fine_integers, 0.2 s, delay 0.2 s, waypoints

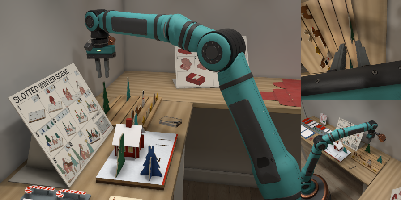R 865 -194 189, -5 -1 -100, 97 24 -5, 22. Base. Camera 104 933 548, 41 -85 -33, -90 -43 0
86520,-19411,18910,-19171,-24477,655,2162,0,0,0

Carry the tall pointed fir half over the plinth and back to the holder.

86567,-19231,17065,-19042,-24542,599,2162,21,-12,1
